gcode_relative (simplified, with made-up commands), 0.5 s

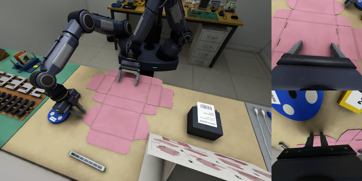R 645 -294 18, 5 38 -92, -99 12 0, 22. L 392 -108 18, 76 -7 -64, -10 -100 0, 100. Base. Camera 906 7 554, -64 -8 -76, -14 99 2

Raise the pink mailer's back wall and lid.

T1 G91 G1 X0.2 Y-6.6 Z6.4 A-17.4 B2.0 C6.1 S22.2
